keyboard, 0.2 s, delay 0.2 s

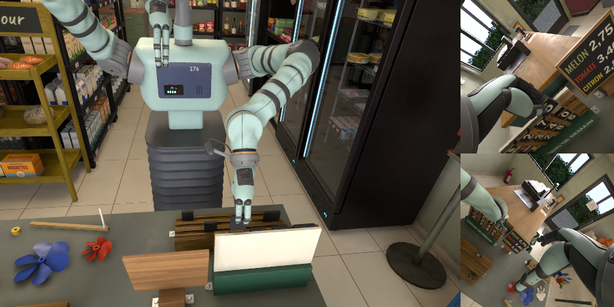R -141 161 657, 0 100 0, 14 0 -99, 81, tips 13 -10 103, 18 89 104, 3 90 105. L 45 454 459, 0 100 -3, -14 3 99, 5, tips 13 -30 104, 18 -48 105, 3 -47 105. Base. Camera 701, 3 53 85, 100 -5 0

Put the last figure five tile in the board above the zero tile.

L> f8 s2 e1 x5 thumb -1 1 1
